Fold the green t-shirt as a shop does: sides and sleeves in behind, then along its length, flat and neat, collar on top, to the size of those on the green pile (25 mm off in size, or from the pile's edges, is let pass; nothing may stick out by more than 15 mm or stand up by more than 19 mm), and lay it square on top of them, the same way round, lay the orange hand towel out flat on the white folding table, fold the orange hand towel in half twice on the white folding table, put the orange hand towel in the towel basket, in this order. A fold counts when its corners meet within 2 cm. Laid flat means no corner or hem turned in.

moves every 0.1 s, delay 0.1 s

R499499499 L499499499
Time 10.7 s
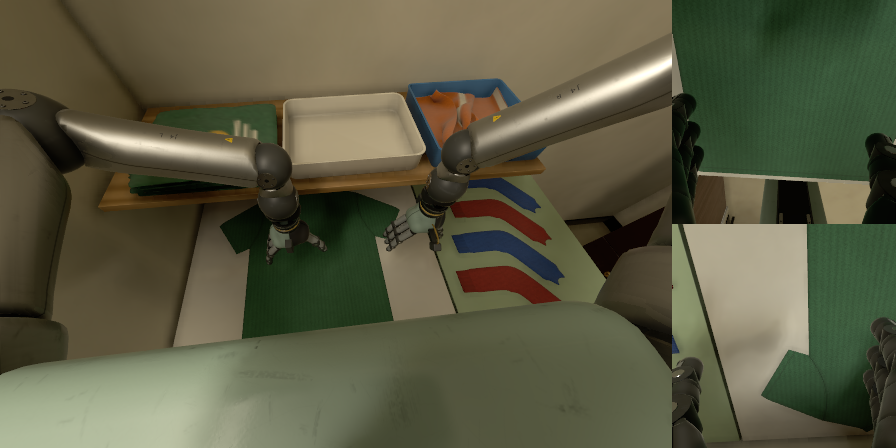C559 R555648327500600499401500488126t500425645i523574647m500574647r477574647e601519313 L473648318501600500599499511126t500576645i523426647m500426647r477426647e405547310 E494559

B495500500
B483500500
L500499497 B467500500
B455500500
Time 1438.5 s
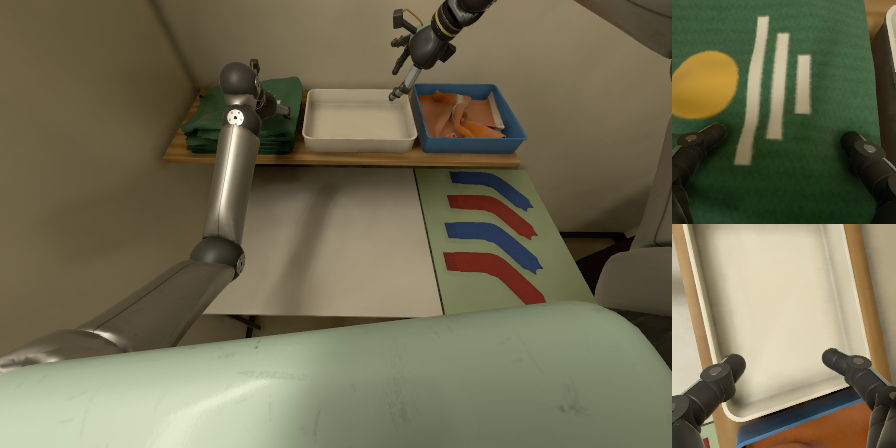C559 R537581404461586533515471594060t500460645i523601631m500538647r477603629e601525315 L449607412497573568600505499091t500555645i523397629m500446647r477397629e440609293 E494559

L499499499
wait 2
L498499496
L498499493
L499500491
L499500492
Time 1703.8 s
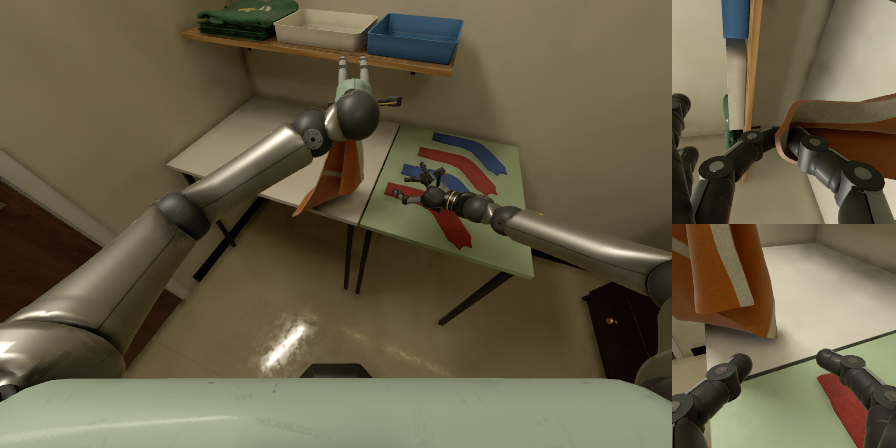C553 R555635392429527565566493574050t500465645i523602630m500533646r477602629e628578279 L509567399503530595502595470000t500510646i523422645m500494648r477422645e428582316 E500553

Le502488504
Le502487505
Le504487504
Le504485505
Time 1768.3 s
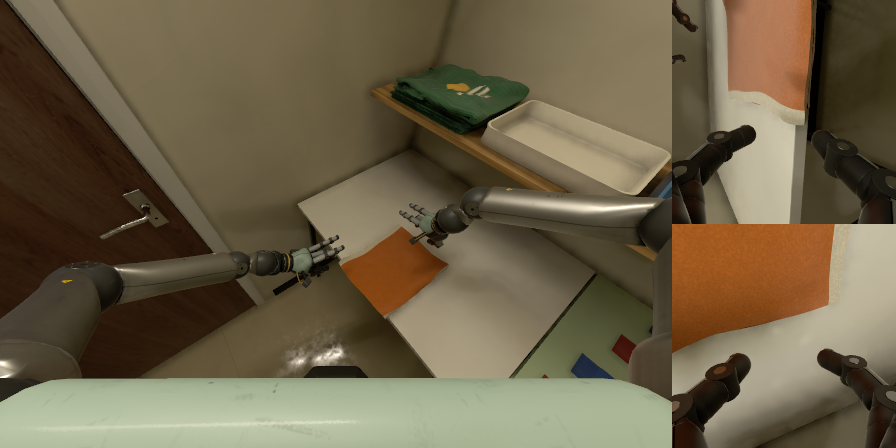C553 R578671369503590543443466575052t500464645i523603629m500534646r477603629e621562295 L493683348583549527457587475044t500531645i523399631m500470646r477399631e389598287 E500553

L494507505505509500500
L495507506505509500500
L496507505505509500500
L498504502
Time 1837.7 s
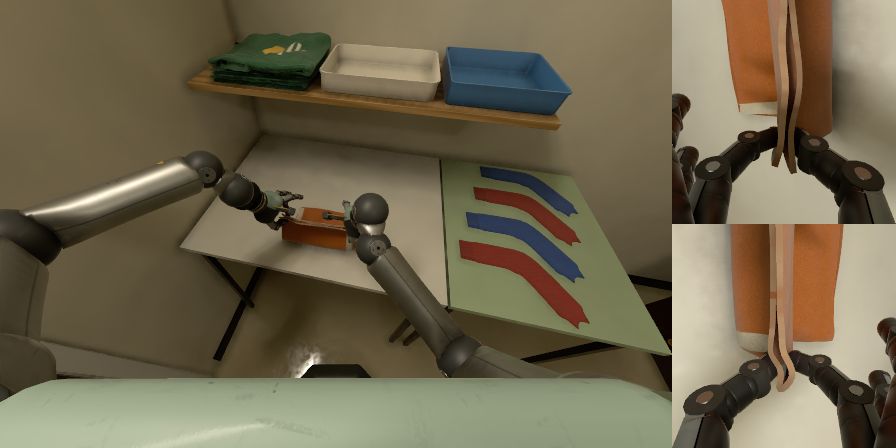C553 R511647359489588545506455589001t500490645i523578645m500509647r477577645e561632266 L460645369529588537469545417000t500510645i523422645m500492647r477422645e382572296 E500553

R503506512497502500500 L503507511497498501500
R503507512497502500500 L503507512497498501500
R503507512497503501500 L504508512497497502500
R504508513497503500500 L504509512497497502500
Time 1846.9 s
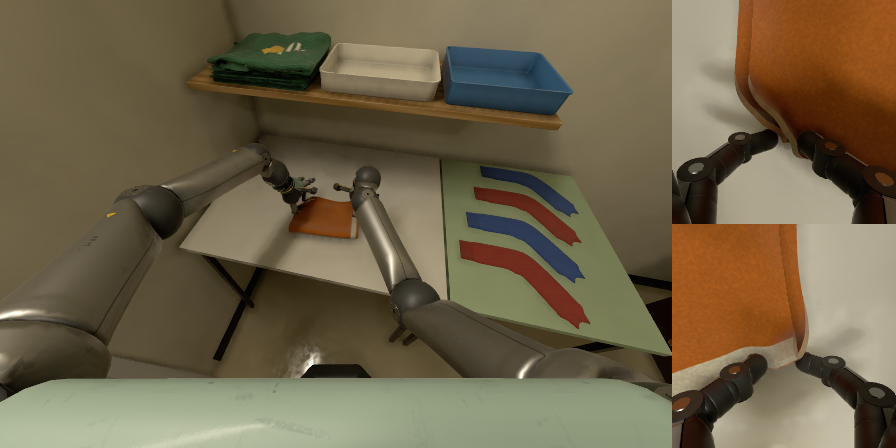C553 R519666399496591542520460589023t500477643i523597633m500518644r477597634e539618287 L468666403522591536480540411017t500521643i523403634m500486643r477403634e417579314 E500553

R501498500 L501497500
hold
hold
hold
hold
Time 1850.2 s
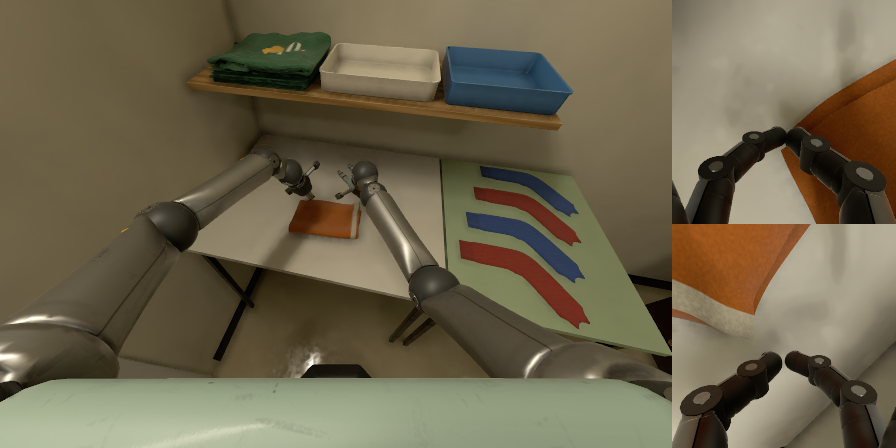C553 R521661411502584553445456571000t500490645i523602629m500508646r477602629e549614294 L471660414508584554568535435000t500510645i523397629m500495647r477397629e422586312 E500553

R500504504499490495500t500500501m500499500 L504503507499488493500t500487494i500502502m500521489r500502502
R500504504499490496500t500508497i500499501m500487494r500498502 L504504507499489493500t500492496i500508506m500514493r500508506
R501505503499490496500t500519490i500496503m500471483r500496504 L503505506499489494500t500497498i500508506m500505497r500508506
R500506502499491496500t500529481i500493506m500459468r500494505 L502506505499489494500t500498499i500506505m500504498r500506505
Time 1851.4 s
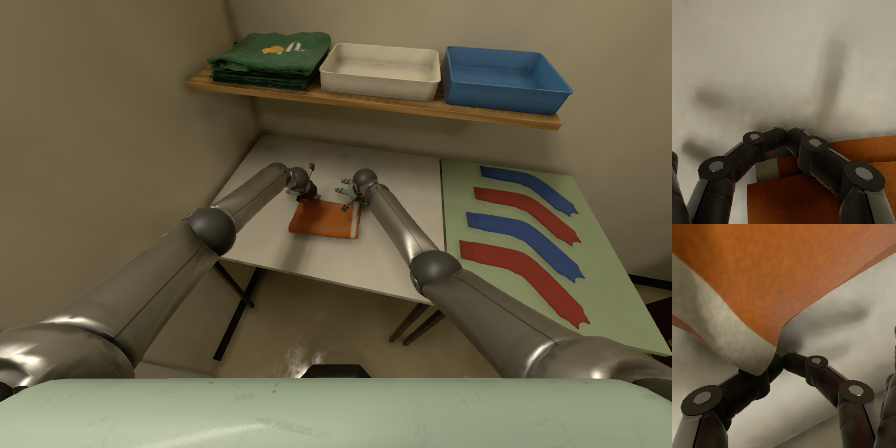C553 R521674414499586551421468552000t500491644i523588640m500506645r477589640e550608299 L473673419507584554592516464000t500510645i523408638m500495647r477408638e438590312 E500553

Ri500502498r500504497
Rt500495501i500514489m500505502r500513489
Rt500499501m500501502
L500499498
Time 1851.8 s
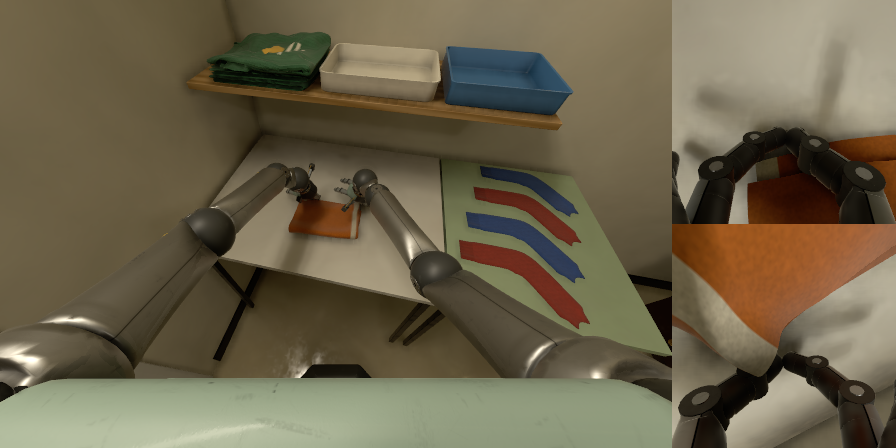C553 R521674414499586551421468552001t500489644i523595635m500507646r477596634e550609299 L473673420507584554592516464000t500510645i523410638m500495647r477410638e438591312 E500553

R500499498m500498500r500504497 L500500497
R500499497t500502500i500502499 L500500496
R500499495t500503500m500498499 L499501495t500498499
R499499494m500498500 L498500494
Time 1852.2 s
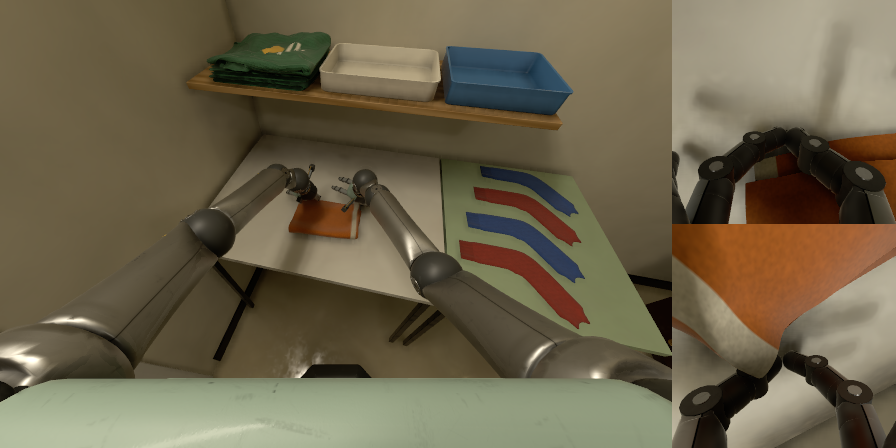C553 R521674414499586551421468552000t500489644i523603628m500507647r477603629e550609299 L473673419507584554592516464000t500510645i523410638m500495647r477410638e438591312 E500553

R499499494t500503500 L498500492m500505498e495500500
R499499494t500503500m500495500 L498500492t500487493i500499500m500522487r500499500
R499499493t500504500m500494499 L498500492t500476485i500501501m500537472r500501501
R499499493t500505500m500494499 L499500492t500470480i500504503m500544462r500504503
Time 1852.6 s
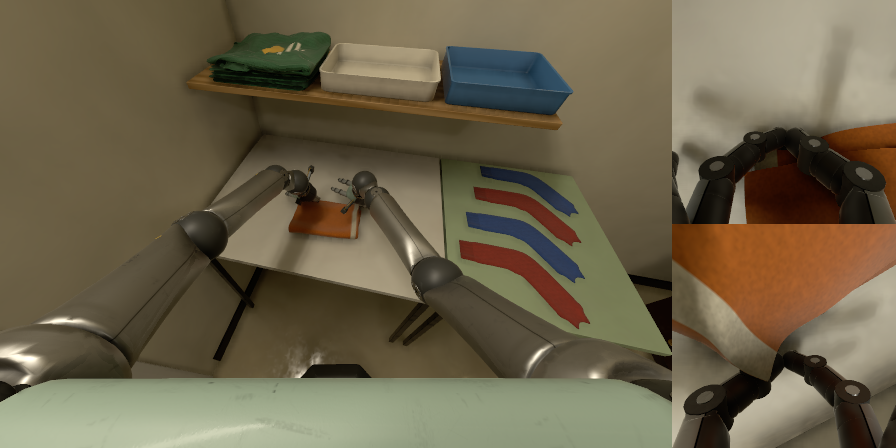C553 R520674411498586551421468552000t500491645i523603629m500506648r477602629e551612296 L472674416507584554592516464000t500508644i523409638m500497646r477409638e433592311 E500553

R499499493 L499499493i500507504m500543463r500507504
R500499493t500506499 L498499493i500507504r500507504
R500499494t500510496i500499501m500483492r500499501 L499499493t500471481i500507504m500544463r500507504e497506496
R499499494t500521488i500497503m500465478r500495504 L500498493i500507503r500507503e498507496
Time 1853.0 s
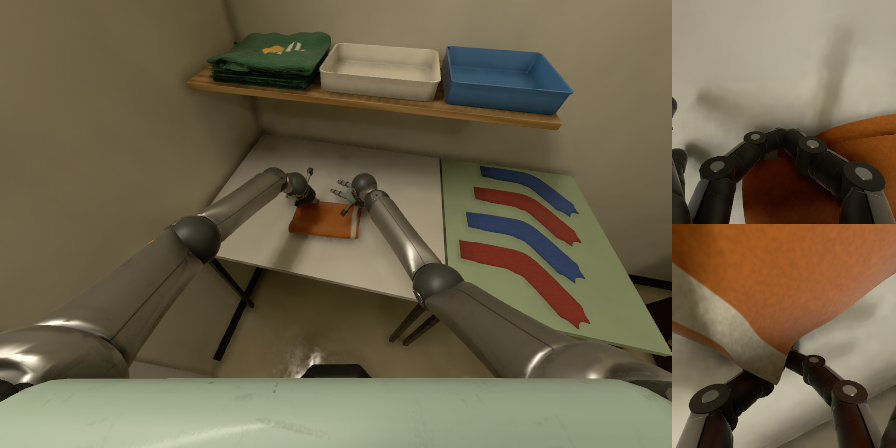C553 R520674409499586551421468552000t500493646i523603629m500506649r477602629e552614295 L472674414507584554592516464000t500507643i523416642m500497646r477416642e430594310 E500553

R499499493t500529480i500493506m500455464r500494505 L499498493
R499499493t500529480i500492506m500455464r500494505 L498499493i500504502r500504502
R499499494t500529481i500493506m500455463r500494505 L499499493
R499499494t500528481i500494505m500454462r500494505 L499498494
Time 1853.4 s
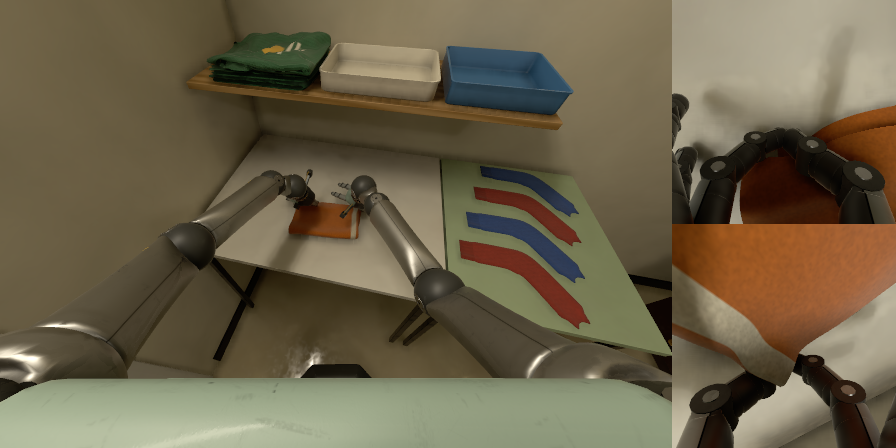C553 R519674407499586551421468552000t500495644i523596635m500505648r477597634e552616293 L471674412507584554592516464000t500507643i523422645m500497646r477422645e427596308 E500553

R499499494t500529480i500493504m500453461r500493505 L499499495
R500499495m500453460r500494504 L500499496
Rt500530479i500497502m500452459 L500499496
Rm500452458r500496502
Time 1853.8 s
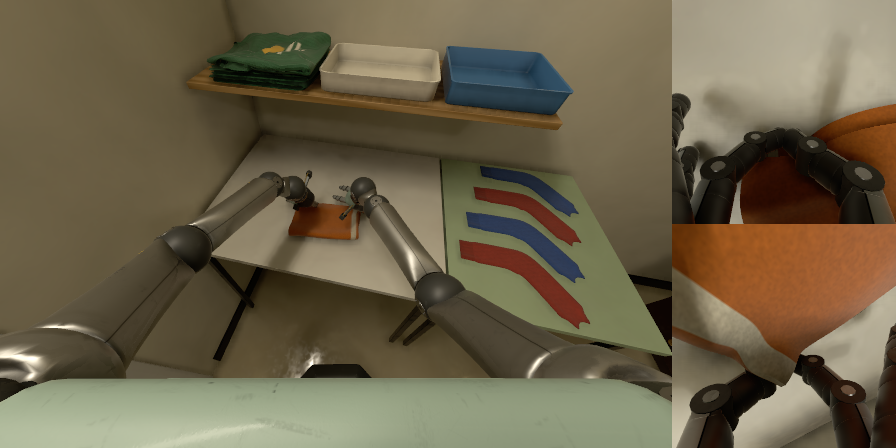C553 R519674405499586551421468552000t500495644i523586642m500505648r477589640e553617291 L471674410507584554592516464000t500507643i523422645m500497646r477422645e425597307 E500553

R500499499m500452457r500496502
Rr500496502
Rr500495503
Rr500495502
Rr500496502
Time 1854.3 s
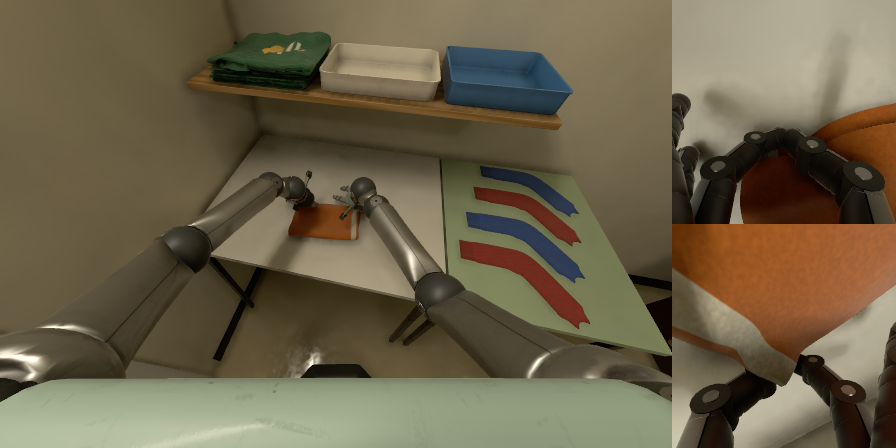C553 R519674405499586551421468552000t500495644i523586642m500505648r477581644e553617291 L471674410507584554592516464000t500507643i523422645m500497646r477422645e425598306 E500553

hold
Rr500497501
R500498499
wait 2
R501498500i500503498 L500498500
R502494506t500525483i500504497m500458465r500503499 L502492505500502500500t500477486i500497498m500538470r500497498
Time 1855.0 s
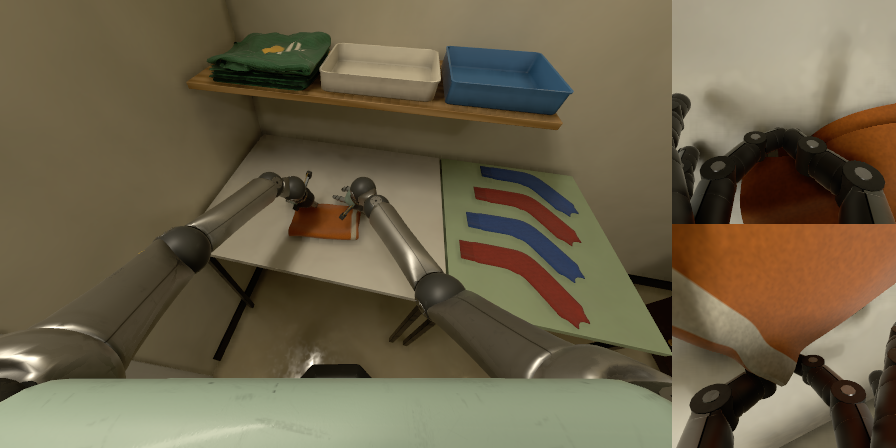C553 R519673405499586551421468552000t500495644i523587642m500505648r477577645e553617291 L471674410507584554592516464000t500507643i523422645m500497646r477422645e425598306 E500553

R503490511500501501500t500504495m500483487r500512494 L503487510499503501500t500496496i500487493m500513489r500487493
R502487509499504502500t500480500i500510492m500515497r500521487 L502485508499505503500t500518502i500482490m500483500r500480488
R501487502498507503500t500477501i500517487m500525499 L501484502499508505500t500524502i500482489m500473501
R500486498497509503500t500477501r500513491 L499484498499509506500i500487491r500487491
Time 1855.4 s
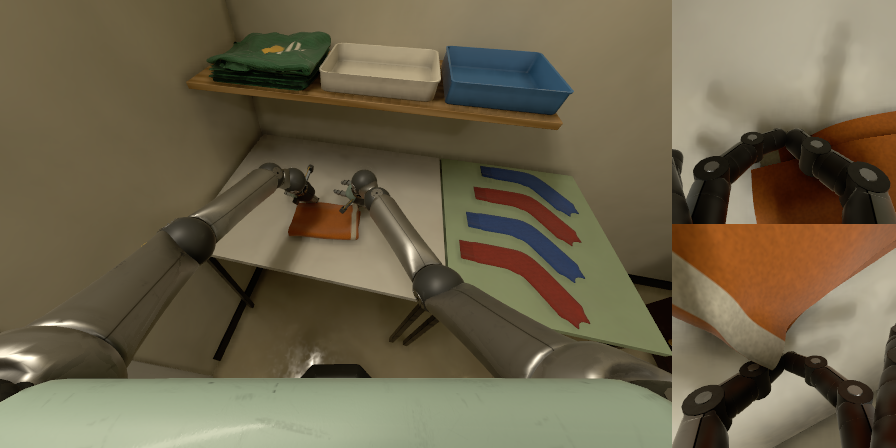C553 R519669409499587549425467557011t500484644i523591638m500513645r477594636e551614294 L472668413508585552588519457013t500517644i523406636m500487645r477406636e427593309 E500553

R501486498497509503500r500508494 L499485497499510507500r500492493
R500486499497509504500i500504496r500505496 L499488496498510507500i500496496
R500488499497510504500t500496500i500502498 L500489497498510506500i500497497m500498500
R501490498497510503500 L500492497498511506500
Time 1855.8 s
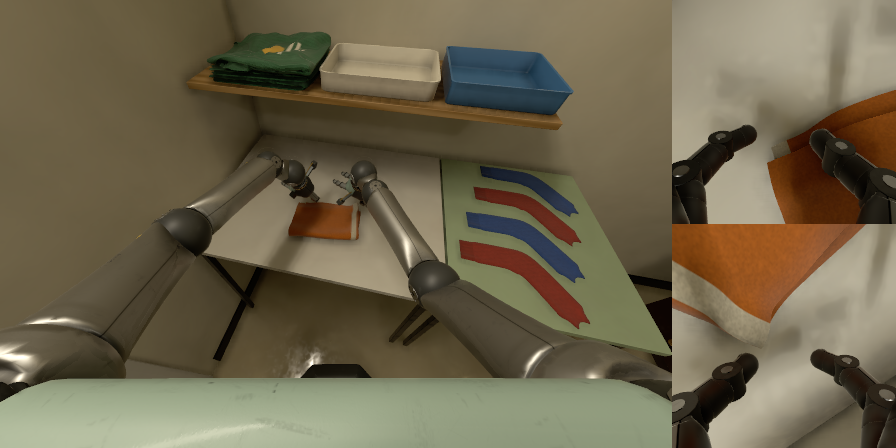C553 R520664409501589545435466568042t500469645i523600632m500529647r477602629e548612296 L471663413507587549578526443043t500531645i523399631m500470647r477398630e427589312 E500553

R501492497497511503500 L499493496498512506500
R500492497497511504500i500504496 L499493495498513506500
R500491496497512504500 L499493494498514506500
R500492495497512503500 L499493493498514506500
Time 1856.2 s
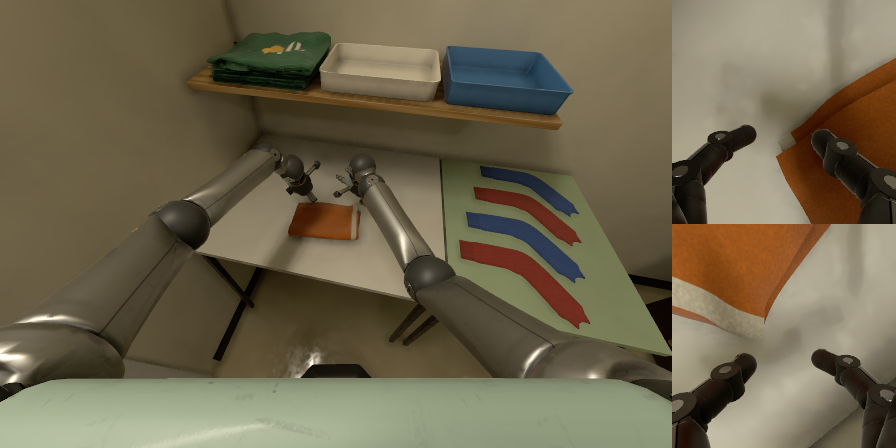C553 R520661408503591541448466578043t500469645i523600631m500530647r477602629e547610297 L471661411508588546565530431043t500531645i523398629m500470647r477398629e427587313 E500553

R499493494497512503500i500502498 L499494492498513506500
R499494493497512504500 L499495492498513507500
R499495493496512504500 L499495493498514507500
R500496493496512504500 L500496492497514506500e506488506
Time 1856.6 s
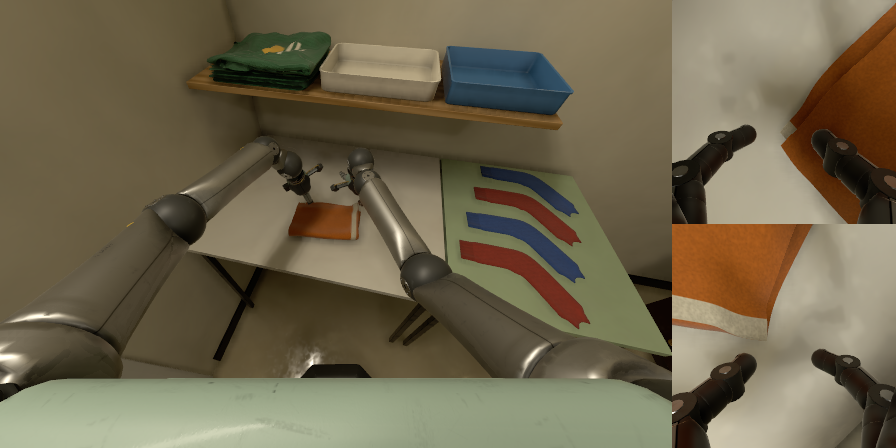C553 R520659405505593536465468588043t500469645i523600632m500530647r477602629e545609298 L471659409508590542546534418043t500531645i523398629m500470647r477398629e426584314 E500553

R500496493497512504500 L499497492497514506500
R500497493497512504500 L499496492498514506500
R499498494497511505500 L499497491498513505500
R499499495497510506500 L500498492497513503500
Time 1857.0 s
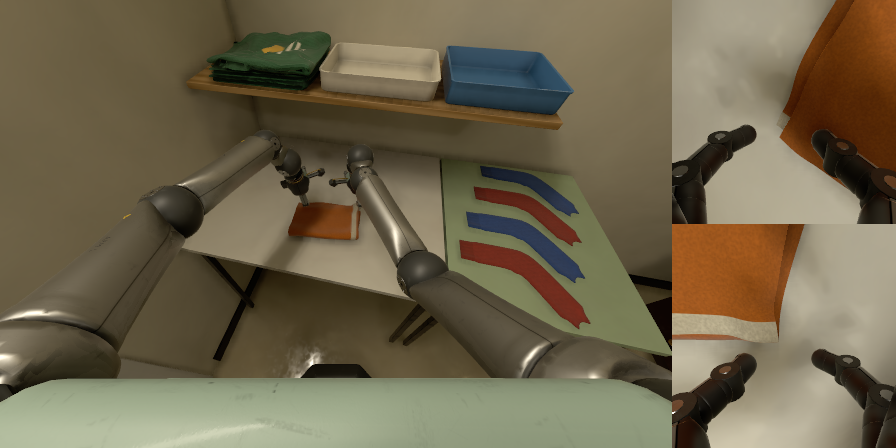C553 R519657403504595530486471595043t500469645i523600632m500530647r477602629e542608299 L470658405508593537522534409043t500531645i523398629m500470647r477398629e426579315 E500553

R500499494497509506500 L499499492497513501500
R500499494497509506500 L499499493497513500500
R500500494497509506500 L499499492497513500500
R500499495497509506500 L500499492497512501500
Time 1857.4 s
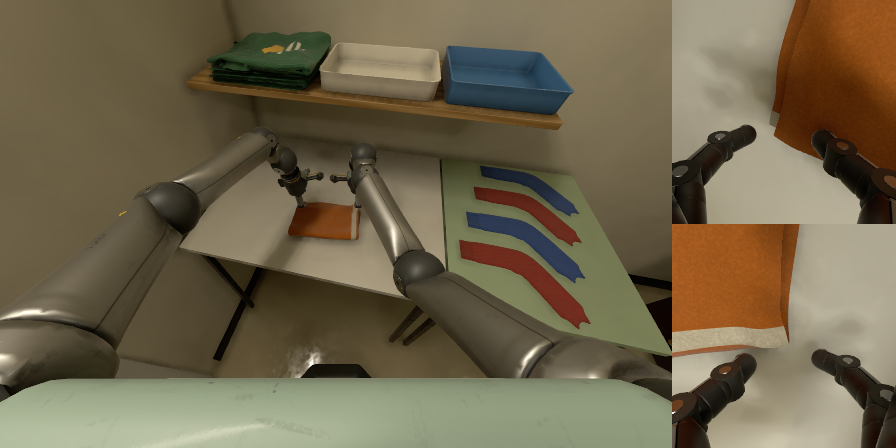C553 R519658401499597525502475597043t500469645i523600632m500530647r477602629e540607298 L470658402514594530503530405043t500531645i523398629m500470647r477398629e425578316 E500553

R500499495497508506500 L499499493497511501500
R500499495497507506500 L500498493497511500500
R500500495497507505500 L500499493497511500500
R500500495498507505500 L500500492498510500500
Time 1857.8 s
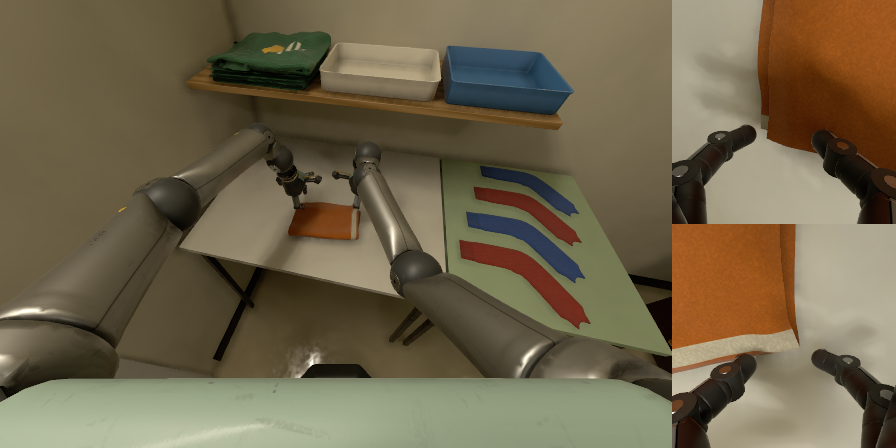C553 R518658399493597521515480597043t500469645i523600632m500530647r477602629e539607298 L470658400517596524487526404043t500531645i523398629m500470647r477398629e426576317 E500553

R500499496498507505500 L500500493498509500500
L500499495499506500500
hold
R501500498
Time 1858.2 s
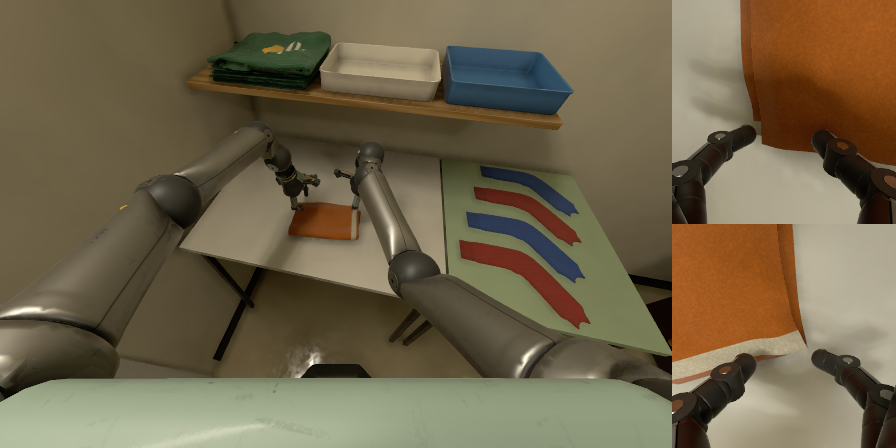C553 R518658398490597520522483596043t500469645i523600632m500530647r477602629e538607298 L470658399519596521478525406043t500531645i523398629m500470647r477398629e427575317 E500553

hold
L500499498
R500501500501500500500 L500501499
R499504501 L501504500
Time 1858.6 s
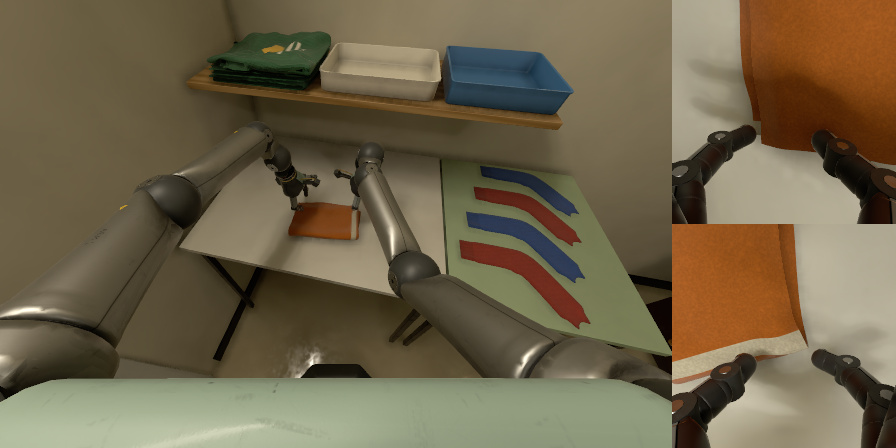C553 R518658398490597520522483596043t500469645i523600632m500530647r477602629e538607298 L469659399519596521478525406043t500531645i523398629m500470647r477398629e427575317 E500553

R498507501502500500500 L501506501
R499508502 L501506501501500500500
R499509502502500499500 L501506501
R498508502503500499500 L501507501501500500500
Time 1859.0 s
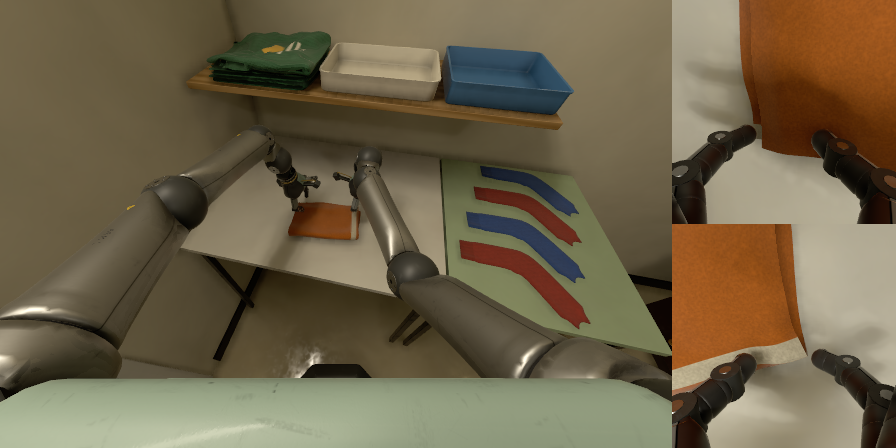C553 R517662400491597522522480596043t500469645i523600632m500530647r477602629e537607298 L470662400519596521478525406043t500531645i523398629m500470647r477398629e430576317 E500553

R498508501 L501507502502499500500
R499508501502501500500 L501507501
R498507502502500500500 L502506500
R499506501502500499500 L501504500501500500500
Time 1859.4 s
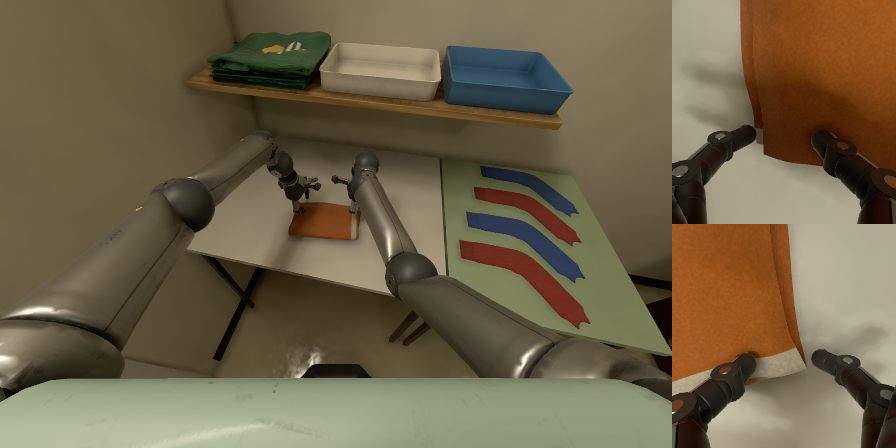C553 R516666401491596525522477595043t500469645i523600632m500530647r477602629e537607298 L470665402519595523479527406043t500531645i523398629m500470647r477398629e432577317 E500553

R500502500 L500502499
R500500498501500500500 L500500498
hold
hold
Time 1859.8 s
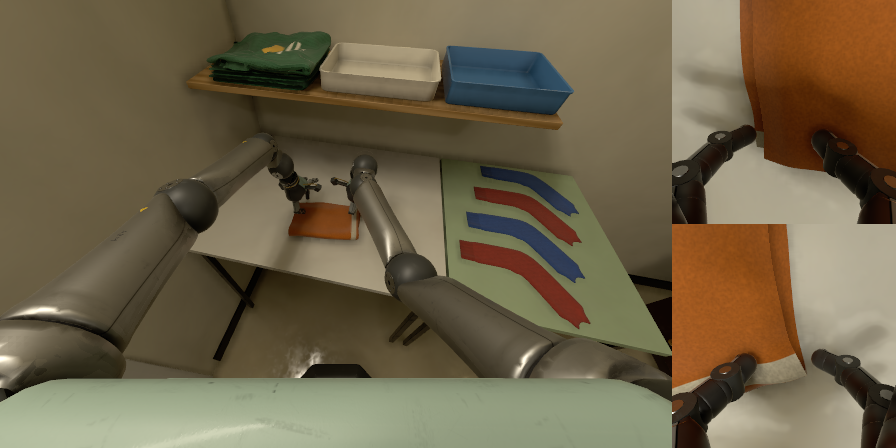C553 R516667401492596527522475595043t500469645i523600632m500530647r477602629e536607297 L470667402519595523479527406043t500531645i523398629m500470647r477398629e433577317 E500553

R501499499
hold
L500498497
L500498496
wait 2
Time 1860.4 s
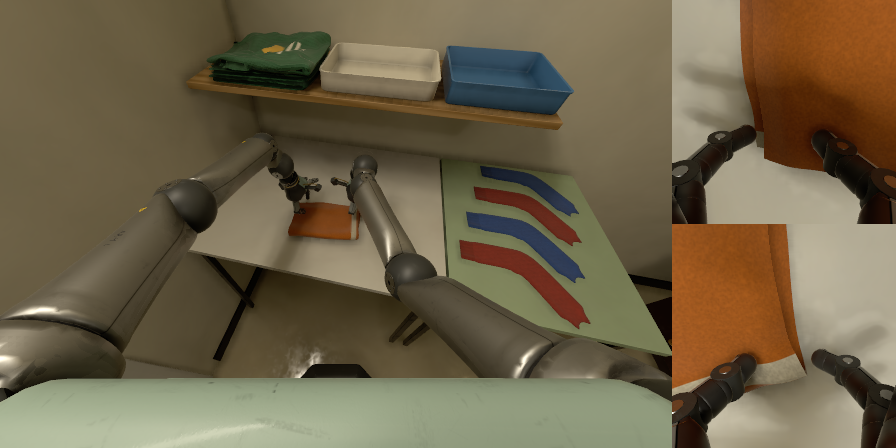C553 R516667401492596527522476595043t500469645i523600632m500530647r477602629e536607297 L470666402519595523479527406043t500531645i523398629m500470647r477398629e432578317 E500553

hold
hold
R501500499 L501499498
L501500498
R500500499 L501500498
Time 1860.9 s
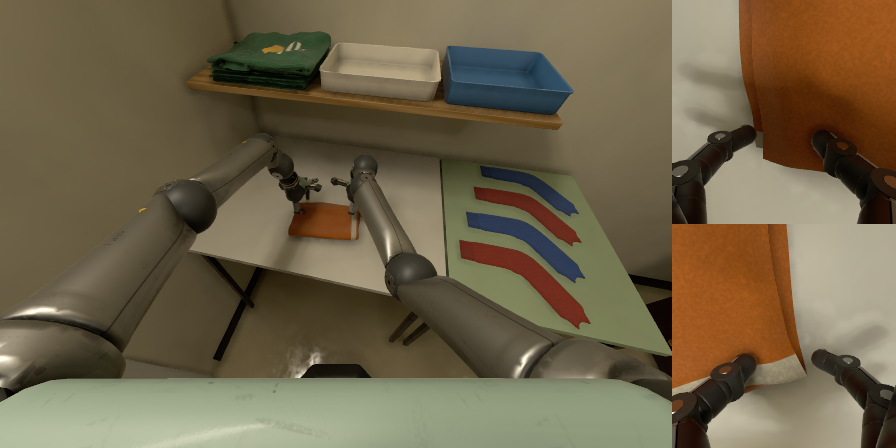C553 R516668402492596527522476595043t500469645i523600632m500530647r477602629e536607297 L470667402519595523479527406043t500531645i523398629m500470647r477398629e433578317 E500553

R500500499 L500500498
R500500499 L500500498
L501500498
R501500499
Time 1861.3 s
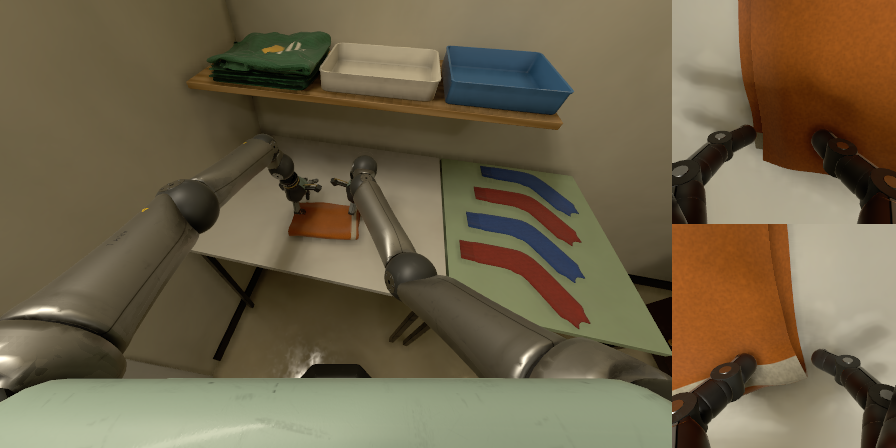C553 R516668402492596527522476595043t500469645i523600632m500530647r477602629e536607297 L470667402519595523479527406043t500531645i523398629m500470647r477398629e434578317 E500553

R501500499 L501500497
R501500499
R500500499 L501500497
hold
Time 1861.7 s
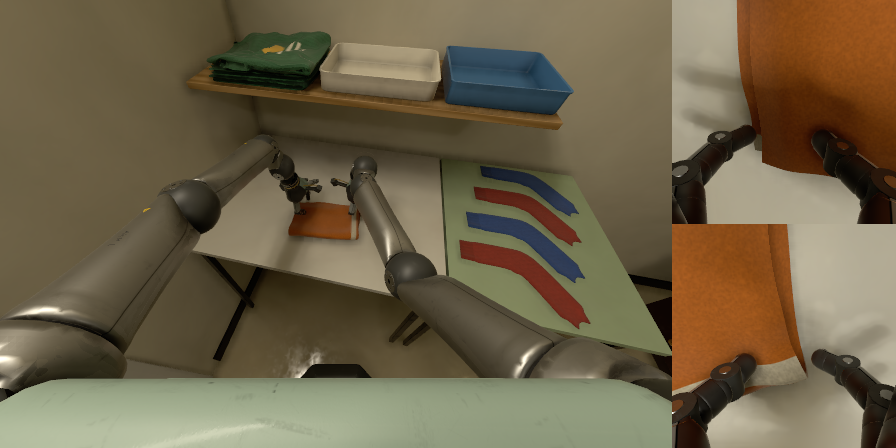C553 R516669402492596527522476595043t500469645i523600632m500530647r477602629e536607298 L471668402519595523479527406043t500531645i523398629m500470647r477398629e435578317 E500553

hold
Rt500499500
Lt500501500
L500499498
hold
R501500499 L500500498
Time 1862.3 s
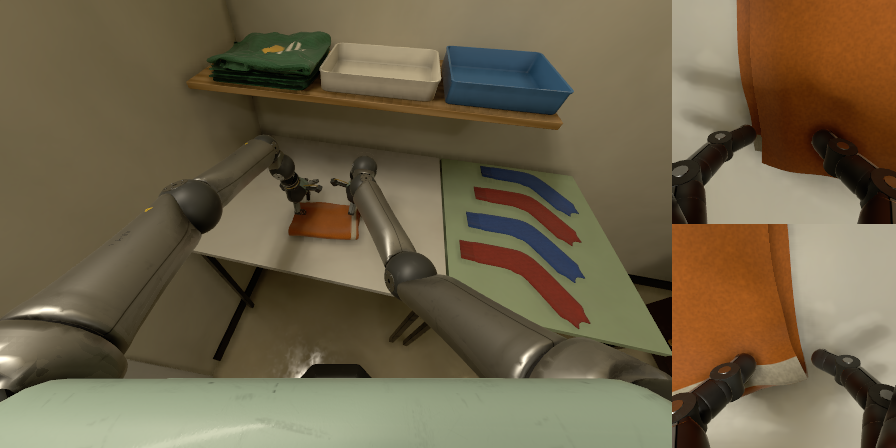C553 R516669402492596527522476595043t500468645i523600632m500530647r477602629e536607298 L471668402519595523479527406044t500532645i523398629m500470647r477398629e435578317 E500553

Rt500499501 L500500497
L500500497
R500500498 L500500497
L501500498
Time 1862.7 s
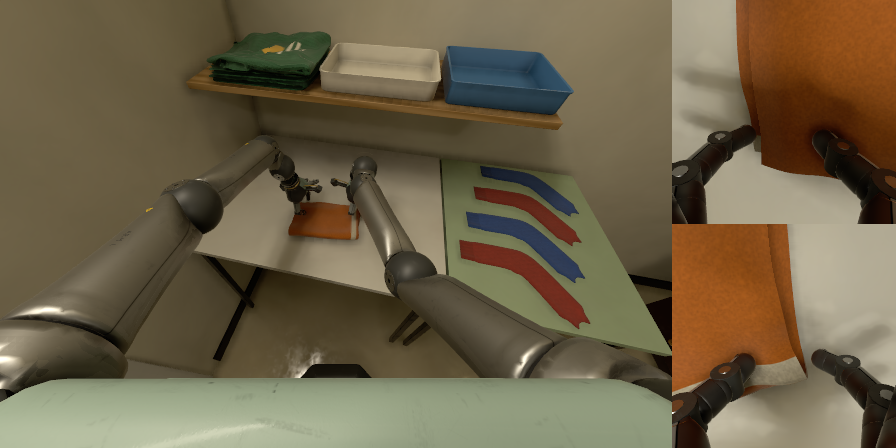C553 R516669402492596527522476595044t500468645i523600632m500530647r477602629e536607298 L471668402519595523479527406044t500532645i523398629m500470647r477398629e435578317 E500553

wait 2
Rt500499500
Lt500499500
hold
R501500499
hold
L500500497
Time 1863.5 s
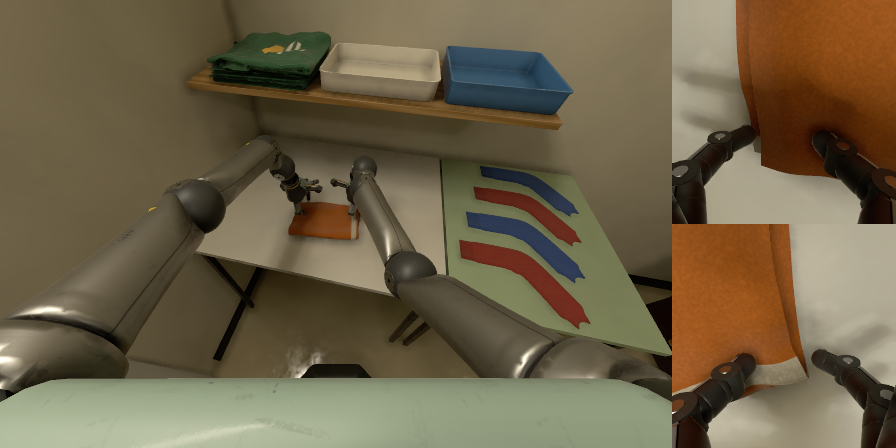C553 R516669402492596527521476595043t500469645i523600632m500530647r477602629e536607298 L471669403519595523479527406044t500532645i523398629m500470647r477398629e437578317 E500553

hold
Rt500499499 L501500498
L501500498
hold
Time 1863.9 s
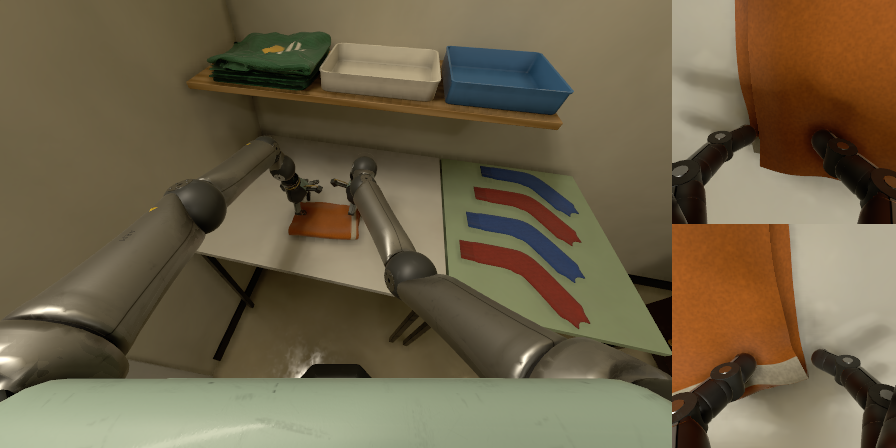C553 R516669402492596527522476595043t500468645i523600632m500530647r477602629e536607298 L471669403519595523479527406043t500531645i523398629m500470647r477398629e437578318 E500553

Rt500499500
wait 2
R500500497 L500500496
R499500494t500499501 L499500494t500501500
R499500491 L499500492
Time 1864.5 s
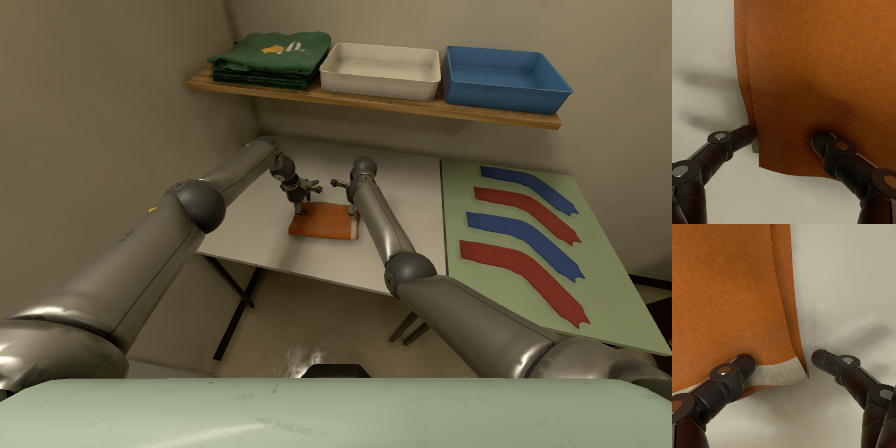C553 R516669401492596527522476595043t500468644i523600632m500530647r477602629e536607298 L471669402519595523479527406042t500530645i523398629m500470647r477398629e436578317 E500553

R499500490 L498500491
R499501489 L499500491
R498501489 L498501491
R498502489 L499502490t500503501
